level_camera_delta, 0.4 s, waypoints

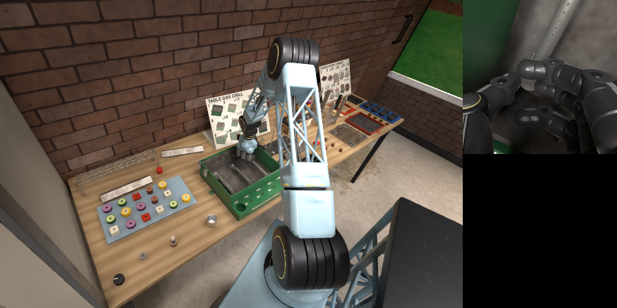R 167 892 942, 9 98 16, -50 18 -85, 17, tips 0 -37 181, 30 -15 154, 0 3 171, -30 -19 145. Base. Camera 947, 6 68 73, 100 -9 0

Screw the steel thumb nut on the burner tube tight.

R501507506500520500485t500512499i500500499m500487495r500500501 B500500500
